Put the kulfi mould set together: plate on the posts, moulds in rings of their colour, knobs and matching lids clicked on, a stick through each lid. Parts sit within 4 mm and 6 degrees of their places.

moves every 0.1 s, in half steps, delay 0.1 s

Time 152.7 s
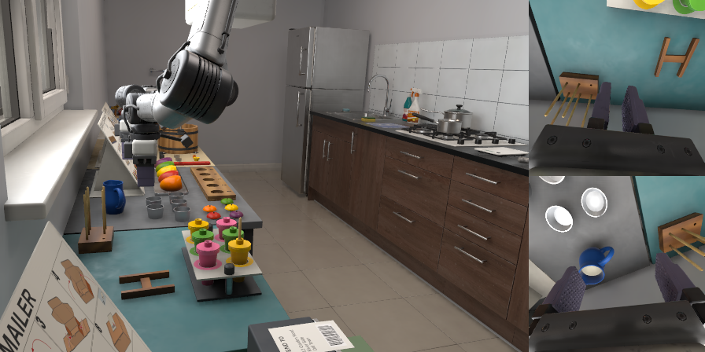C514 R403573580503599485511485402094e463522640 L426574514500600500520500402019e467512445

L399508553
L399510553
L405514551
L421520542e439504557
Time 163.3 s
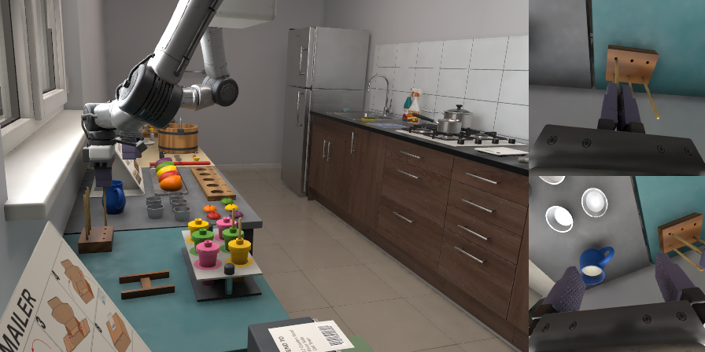C514 R403573581503599485511485402094e463522640 L397580535500600500520500402005e445517470

L582468434e559494416
L589474430e569488413
L590480427e572484416
L592482426e574476417
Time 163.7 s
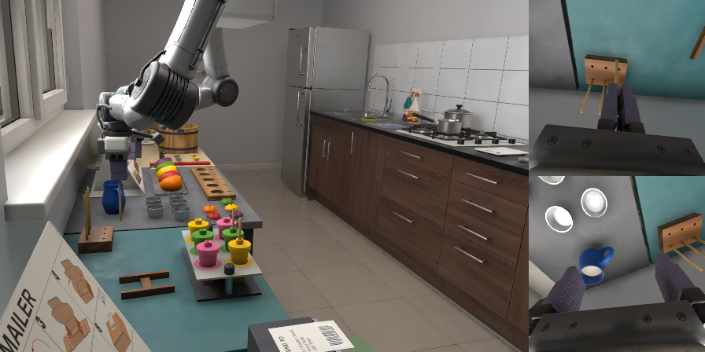C514 R403573580503599485511485402094e463522640 L414574522499600500520500402005e458515453

L594482426e577470419
L592482426e576462421
L590482427
L590480427
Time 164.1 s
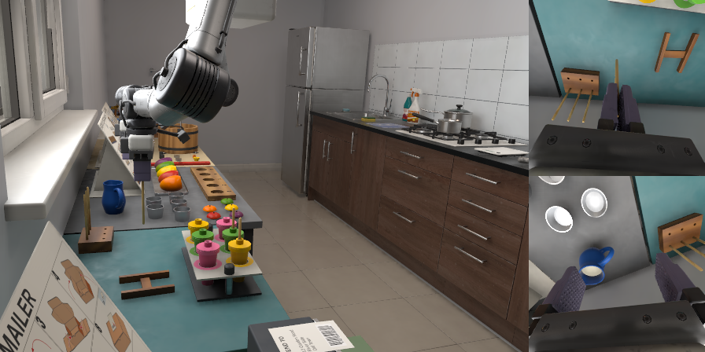C514 R403573580503599485511485402094e463522640 L433570507500600500520500402005e474508437

L590480427
L590482427
L590482427
L590482427
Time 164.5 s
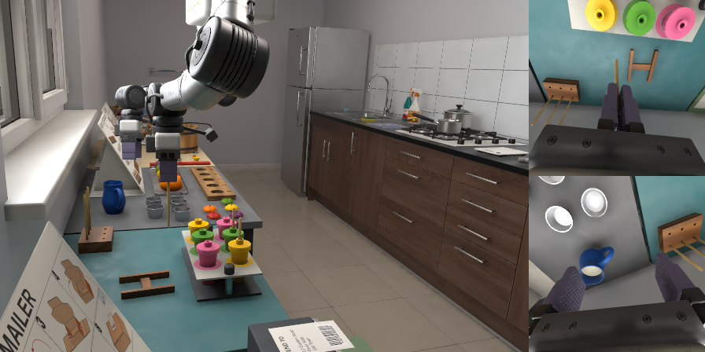C514 R403573580503599485511485402094e463522640 L452566492500600500520500402005e490494424

L590482427
L588486428
L573496441e539424464
L553506456e522448478
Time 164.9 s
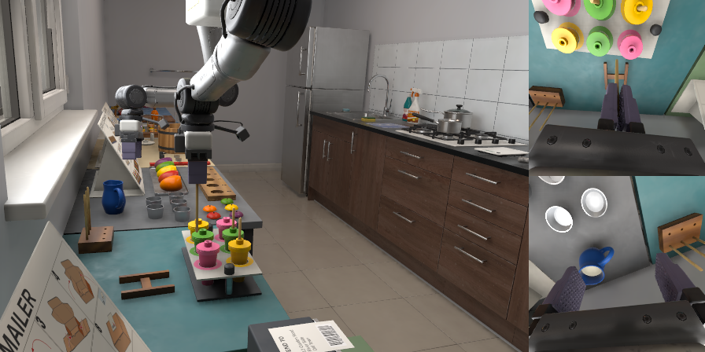C514 R403573580503599485511485402094e463522640 L470563478500600500520500402004e502477414

L527508479
L510504493
hold
hold
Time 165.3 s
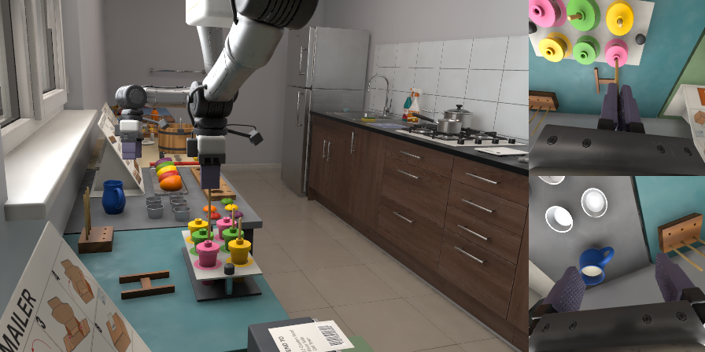C514 R403573580503599485511485402094e463522640 L474564475500600500520500402004e503473413

L498504501
L498510501
L498526501
L498544501
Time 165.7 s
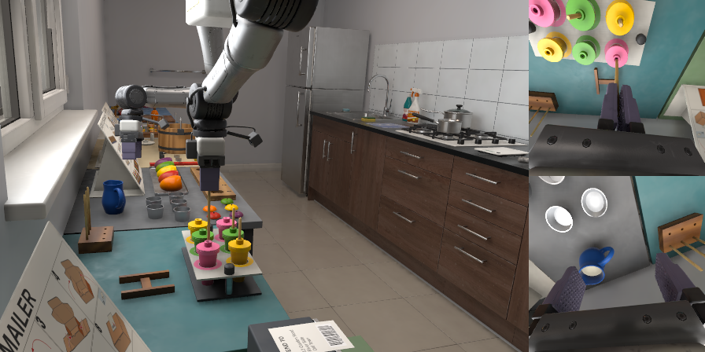C514 R403573580503599485511485402094e463522640 L473567475500600500520500402004e503475414

L500574500
L500594500
L500592500
L500574500500500500514
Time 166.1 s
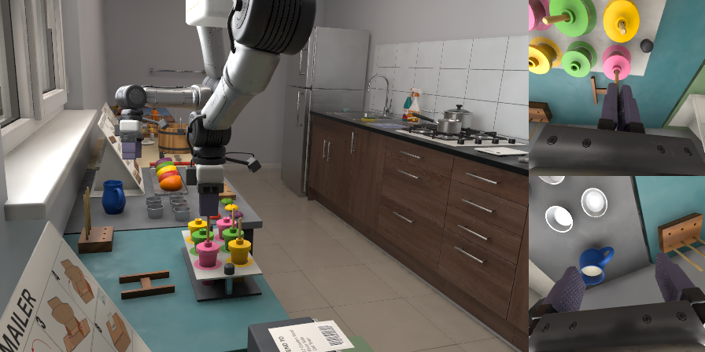C514 R403573580503599485511485402094e463522640 L473584475500600500520500402004e501485419

L500544500
hold
L499502498
hold
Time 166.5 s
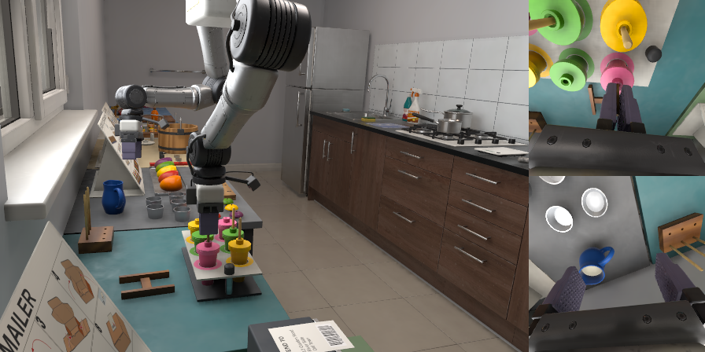C514 R403573580503599485511485402094e463522640 L473589475500600500520500402015e501488421

hold
hold
hold
hold
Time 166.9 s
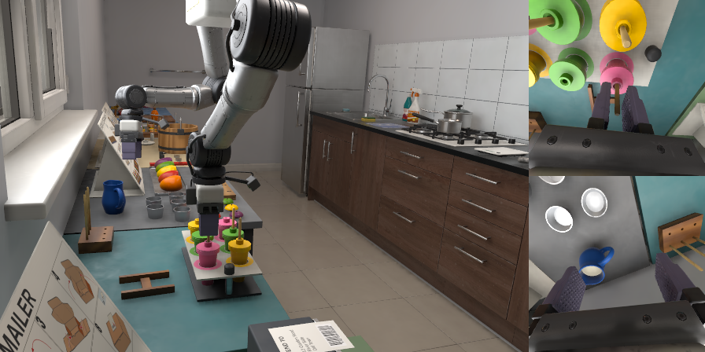C514 R403573580503599485511485402094e463522640 L473590475500600500520500402018e501488421

L498476501499500504500e499484490
L494450502500500506500
L482428508499500509500
L465420522497500511500
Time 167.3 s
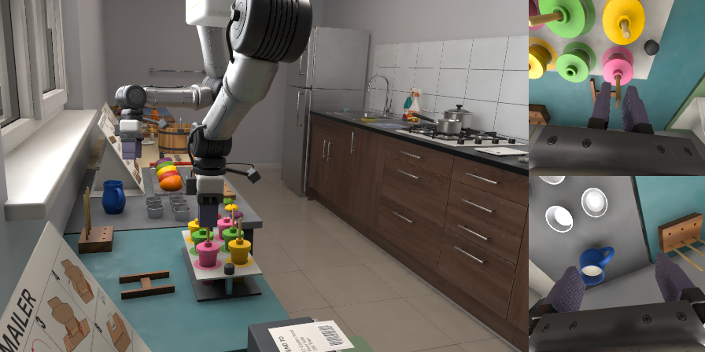C514 R403573580503599485511485402094e463522640 L471581475496600499520500402018e501484418

L443434537498500513500
L422460546498500513500
L408486555497500516500
L405500558497500516500
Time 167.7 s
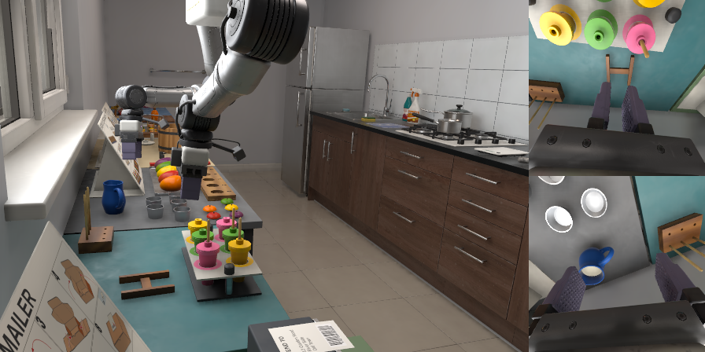C514 R403573580503599485511485402094e463522640 L457571484486599497520500402018e498489421

L407510557498500513500e447566544
L406514555498500513500e443564545
L408514555498500513500e444560549
L411514556496500514500e446556555
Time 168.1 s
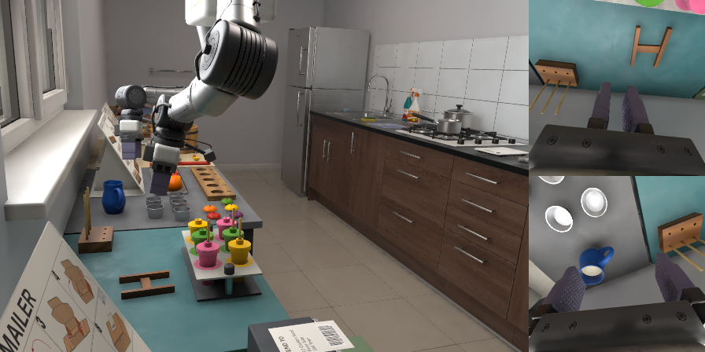C514 R403573580503599485511485402094e463522640 L438574495477597495520500402018e487502430

L408514555496500514500
L406514555498500513500
L408514555498500513500
L408512555499500515500
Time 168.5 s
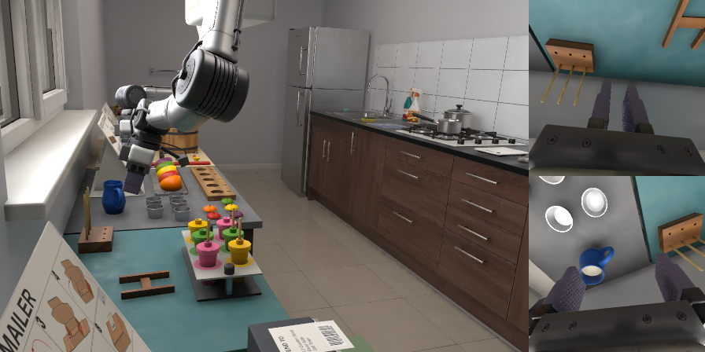C514 R403573580503599485511485402094e463522640 L418577507468594493520500402018e475512443

L410516554499500515500e440530561
L411518550498500513500
L424520539497500511500
L446520528499500509500
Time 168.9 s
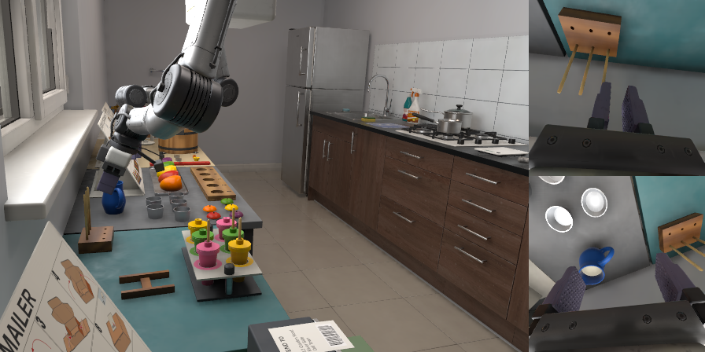C514 R403573580503599485511485402094e463522640 L400580517459591492520500402018e464517455

L473514513
hold
hold
hold
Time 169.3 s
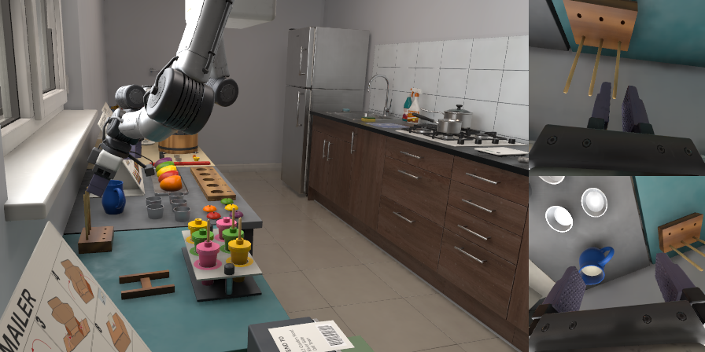C514 R403573580503599485511485402094e463522640 L397582518457590491520500402018e462518458

hold
hold
L489524499
L478548497498500501494
L473552496
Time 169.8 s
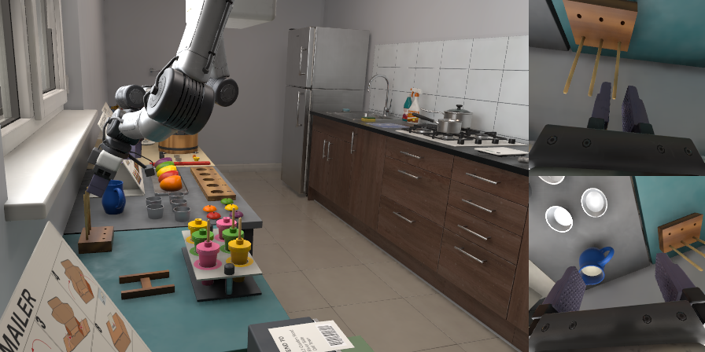C514 R403573580503599485511485402094e463522640 L395585518457590491520500402018e461519460

L480540496e484502516
L489524497
hold
hold
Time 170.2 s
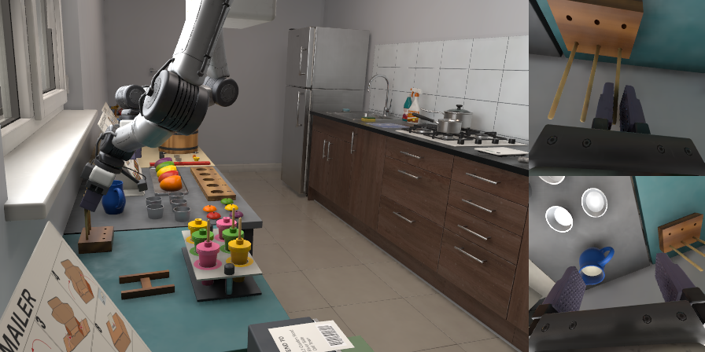C514 R403573580503599485511485402094e463522640 L392593517457590491520499402012e458519462

L503498501502500499487
hold
L500500500
hold
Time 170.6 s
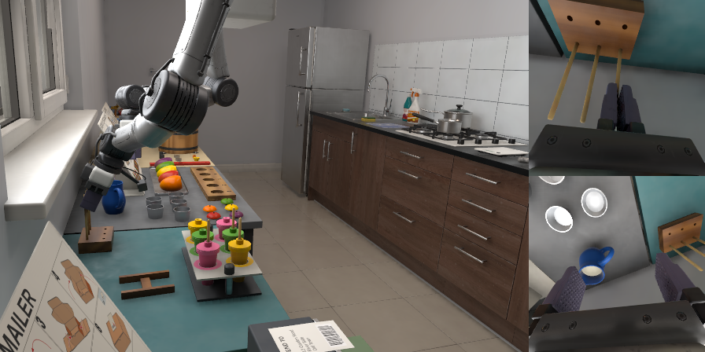C514 R403573580503599485511485402094e463522640 L392592517457590491520500402004e458519462

L500498500
L500486500
L500472500
L499456498
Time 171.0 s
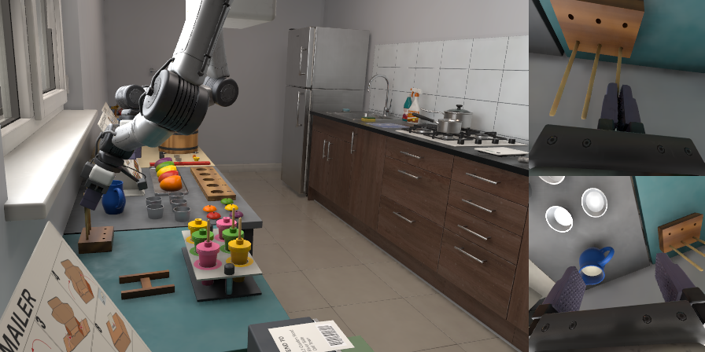C514 R403573580503599485511485402094e463522640 L392590517457590491520500402004e459519461

L506446498
L534448500e516492472
L567458500e536494468
L592468498e555496468
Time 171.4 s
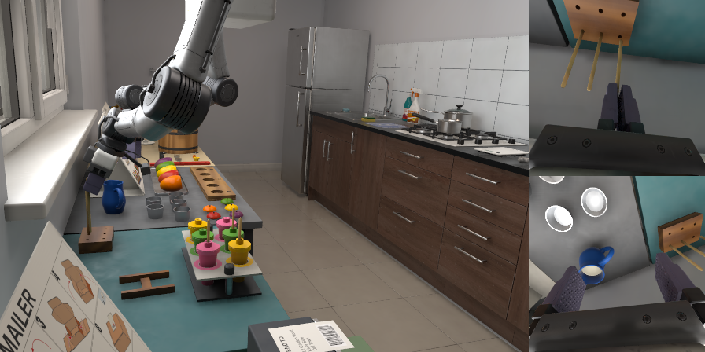C514 R403573580503599485511485402094e463522640 L398579517457590491520500402004e462517455

L601474495e564496469
L604478496e567494472
L606480496e567492474
L606482496e568492476
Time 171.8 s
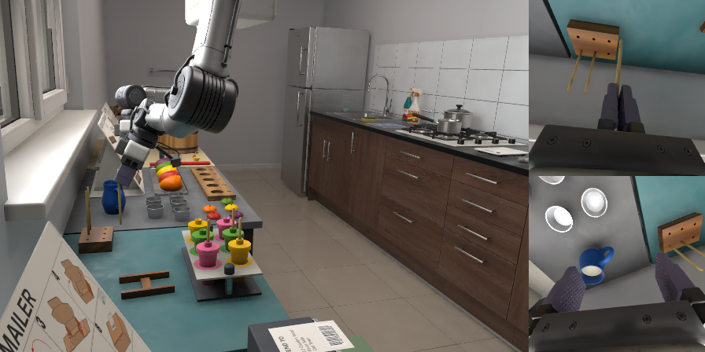C514 R403573580503599485511485402094e463522640 L419574517457590491520500402004e476516449

L604482496e566490477
L604482496e565486479
L604480496e565484481
L604482496e566482483
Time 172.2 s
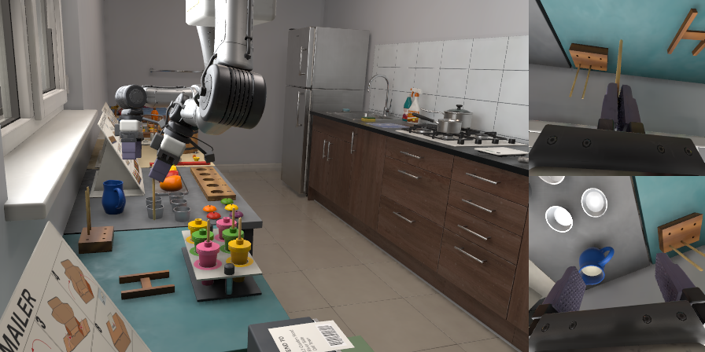C514 R403573580503599485511485402094e463522640 L441570516457590491520500402004e490513445

L604482496e564480484
L604482496e562476484
L604482496e561476487
L604484496e559474487
